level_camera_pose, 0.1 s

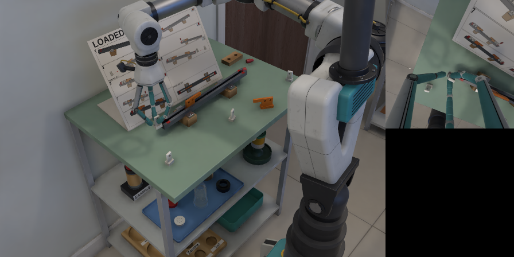R -143 780 935, 1 100 0, 75 -1 66, 11, tips 0 -18 199, 8 4 200, -8 4 199. Camera 864, -3 66 75, 100 4 0
R464695484501600500575499566011t500500500i500500500m500500500

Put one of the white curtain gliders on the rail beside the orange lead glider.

R463699485500600500570500571000t500499501i494498499m506500498
